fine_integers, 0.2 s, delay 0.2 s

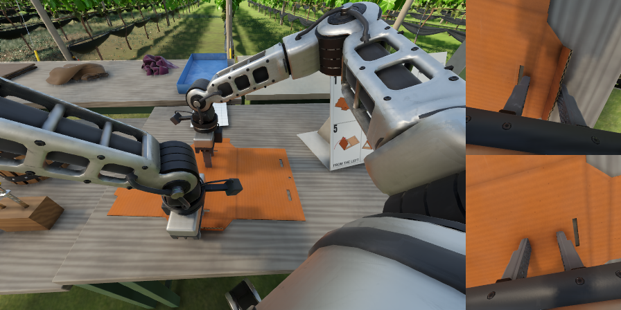R 474 -194 15, 1 0 -100, 82 -57 1, 40. L 302 -74 15, 9 -5 -100, -82 57 -10, 41. Base. Head -33 44. Camera 107 -44 400, 61 -39 -69, -54 -84 0
47420,-19381,1472,27841,14502,152,3961,30193,-7365,1497,-14317,27348,-1307,4052,0,0,0,-5762,7622

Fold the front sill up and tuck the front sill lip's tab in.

46943,-19415,-428,27826,14565,-37,3968,31280,-8098,1461,-14328,27354,-1334,3976,8,-10,-2,-5745,7617
